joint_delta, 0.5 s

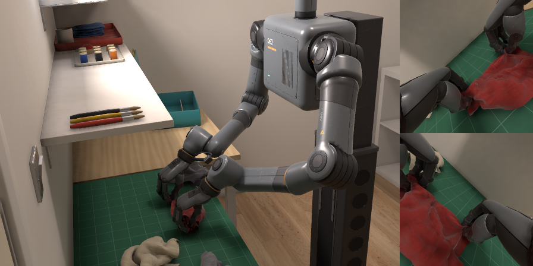R joints -3 24 -43 103 -13 -53 46, 478 -103 808, 7 1 -100, 99 14 7, 0, tips 16 47 121, 25 59 125, 6 58 124, -13 53 121. L joints 24 44 -76 104 -11 -53 83, 468 63 805, 9 -3 -100, -97 21 -9, 0, tips 16 -41 122, 24 -56 124, 6 -58 124, -13 -52 121. Torso joints 756. Base. Camera 732 1206 1581, -25 -89 -38, -95 29 -6

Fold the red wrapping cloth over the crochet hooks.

R506498500494507493496509t500487502i500500499m500501500r499506500 L503497500497511495496509t500508501i500497500m500498500r499493500 B500500500
